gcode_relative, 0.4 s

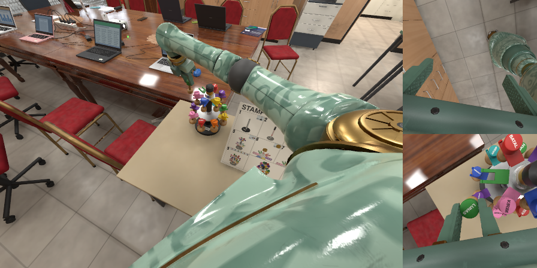R 622 -353 1044, 7 -34 -94, -98 -20 0, 26. L 170 503 1313, 0 0 -100, 0 -100 0, 110. Base. Head -37 53. Camera 108 -44 1422, 49 -36 -79, -60 -80 0

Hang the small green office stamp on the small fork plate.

T1 G91 G1 X-3.1 Y-49.7 Z-14.8 A0.1 B0.1 C0.0 S16.1
